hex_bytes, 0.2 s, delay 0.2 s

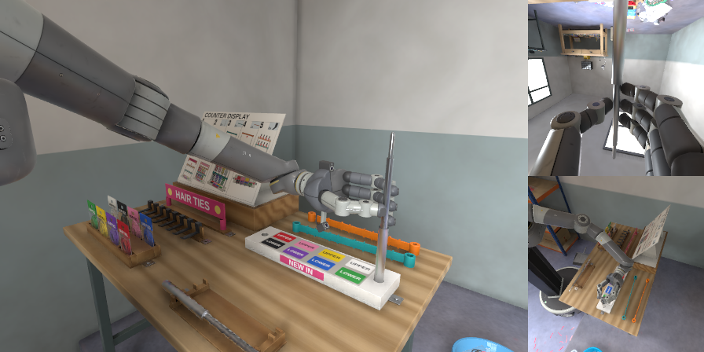R 218 200 527, 60 0 -80, 80 -2 60, 10, tips 0 -17 175, 30 16 178, 0 16 178, -30 17 179. Base. Camera 375, 0 25 97, 100 1 0

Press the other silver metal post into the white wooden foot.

800800800800800800D62800800800800800800800800800800800800800800800
